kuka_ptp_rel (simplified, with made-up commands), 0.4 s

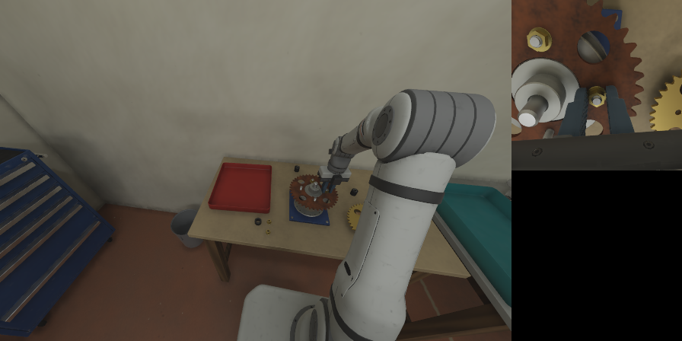R joints 6 24 109 0 47 -17, 551 -55 141, 1 0 -100, 17 -98 0, 19. Torso joints 465. Base. Head 10 42. Camera 6 165 703, 73 13 -67, 18 -98 0

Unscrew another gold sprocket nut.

PTP_REL {A1 -0.17, A2 -0.08, A3 0.09, A4 -0.42, A5 -0.12, A6 -50.78}
GRIP(0.0)
